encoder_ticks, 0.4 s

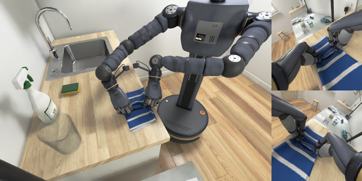R joints 59 38 -46 64 93 -75 -38, 626 -234 928, -16 17 -97, 58 81 5, 0, tips 15 40 125, 22 52 126, 6 52 125, -12 46 121, -28 49 110. L joints 78 -13 -93 70 36 -92 125, 565 -172 929, 21 -23 -95, -83 -56 -5, 0, tips 16 -42 126, 22 -54 127, 2 -50 124, -12 -47 121, -28 -49 109. Torso joints 698. Camera 972 12 1482, -61 -36 -71, -46 89 -5
2721,2485,1519,2776,3110,1189,1614,0,15,40,125,22,52,126,6,52,125,-12,46,121,-28,49,110,2934,1900,989,2848,2460,1006,3465,0,16,-42,126,22,-54,127,2,-50,124,-12,-47,121,-28,-49,109,698

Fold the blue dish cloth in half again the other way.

2734,2485,1524,2780,3108,1184,1634,0,21,83,100,18,26,114,5,40,119,-12,47,121,-28,49,110,2949,1908,1001,2857,2467,997,3449,0,21,-87,100,18,-25,113,5,-40,119,-12,-47,121,-28,-50,109,698
